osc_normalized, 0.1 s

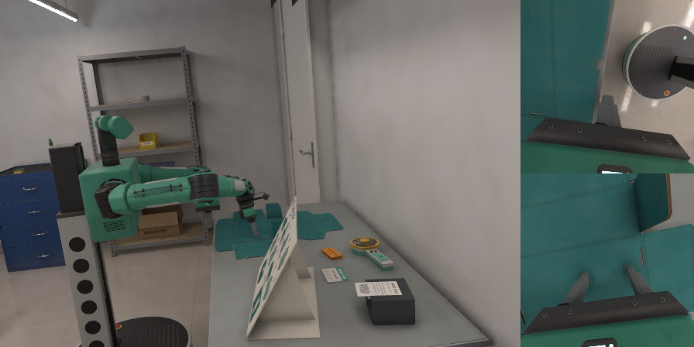R 629 -143 16, 21 -3 -98, -13 -99 0, 70. L 439 6 31, -1 0 -100, -99 12 1, 0. Base. Camera 347 -1884 647, 18 96 -21, 98 -20 -9

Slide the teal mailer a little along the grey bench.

[-0.004, 0.000, -0.014, 0.000, 0.000, 0.000, -0.27, 0.000, 0.000, 0.000, 0.000, 0.000, 0.000, 1.00, 0.000, 0.000, 0.000]
